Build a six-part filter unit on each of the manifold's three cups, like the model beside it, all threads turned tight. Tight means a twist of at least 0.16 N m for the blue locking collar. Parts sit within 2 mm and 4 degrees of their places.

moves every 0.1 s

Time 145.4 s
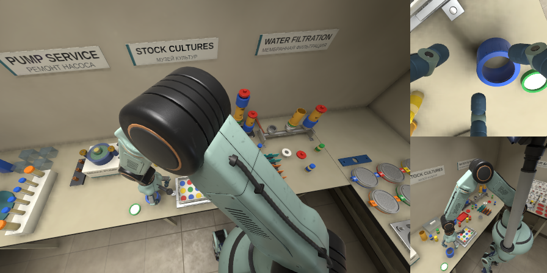C555 R447673296501600500419501442066t500459647i536521646m464520646e493538278 E491554

R475512487
R485509492500499501500
R493507496
R497504499
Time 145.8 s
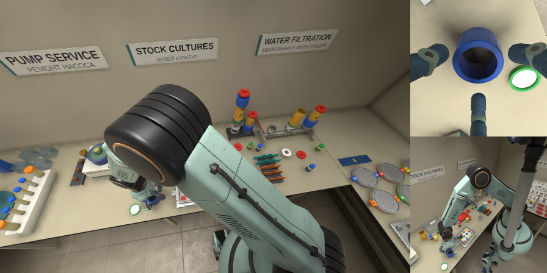C555 R442677293501600500419501441066t500459647i536521646m464520646e487543276 E491554

hold
hold
hold
R500505502
R499511503
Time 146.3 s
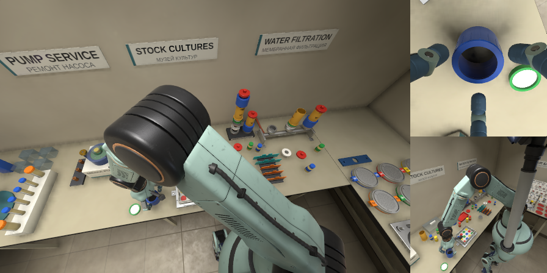C555 R441677293500600500419500441066t500459647i536521646m464520646e487544277 E491554

R499512502
R499510501t500506500i495497500m505497500
R500507500t500502500i498499500m502499500
R500505500t500505499i493496499m507496499
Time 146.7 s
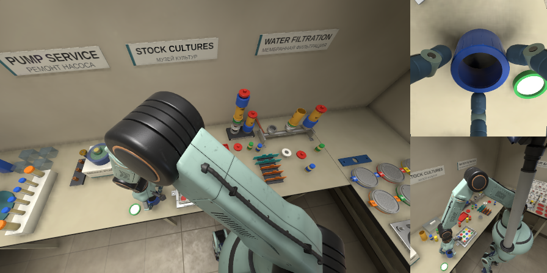C555 R441682293500600500419500441060t500462647i533519646m467519646e485547278 E491554

Rt500505500i496498500m504498500
Ri496498500m504498500
Rt500500501i499500500m501500500
Rt500503499i494496499m506496499
Rt500506498i490494497m510494497
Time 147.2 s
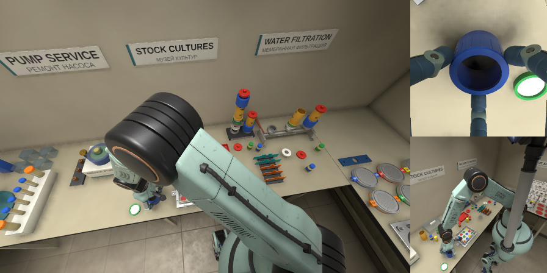C555 R441683293500600500419500441056t500464647i531518646m469518647e485547278 E491554

Rt500508497i488493496m512493496
R500499500i489494497
R501493500
R503485501
R510477505
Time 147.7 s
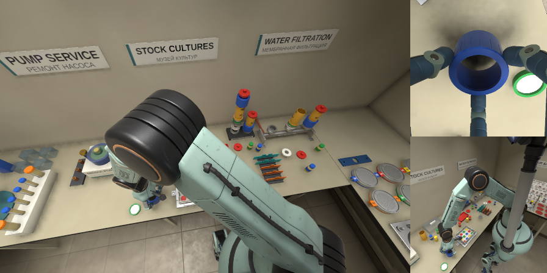C555 R441680294500600500419500441055t500465646i531517646m469517646e486545277 E491554

R520473511
R532472517
R540474521
R543477522500499500500
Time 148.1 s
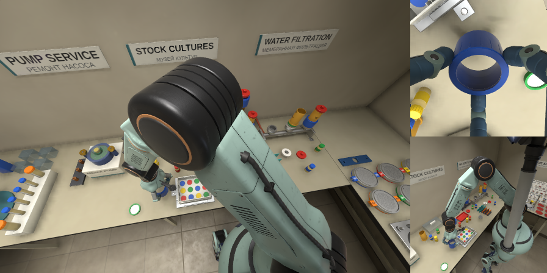C555 R454668300500600500419500441055t500464646i531517646m470517646e498534279 E491554

R544479523
R545480524500499499500
R546481524500498499500
R546482524
